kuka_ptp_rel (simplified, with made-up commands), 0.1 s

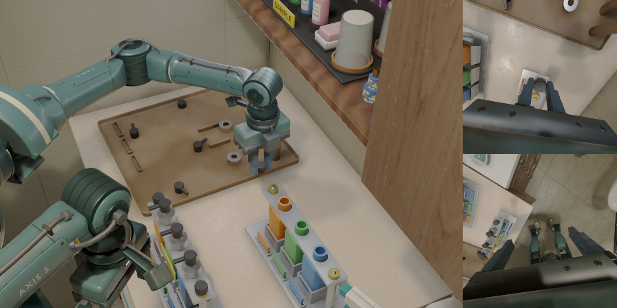R joints 119 15 -92 88 118 -97 74, 416 -9 353, 0 0 -100, 0 -100 0, 110. L joints 57 79 -52 88 84 -96 150, 419 515 156, -1 0 -100, 59 81 0, 25. Torso joints 464. Base. Camera 750 -380 1063, -30 67 -67, 92 39 -2

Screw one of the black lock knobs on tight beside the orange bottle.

R: PTP_REL {A1 0.03, A2 -0.05, A3 0.01, A4 0.02, A5 0.01, A6 0.00, A7 0.06}
L: PTP_REL {A1 0.71, A2 -2.18, A3 0.15, A4 -1.18, A5 -1.16, A6 -0.64, A7 2.42}
L: GRIP(15.9)
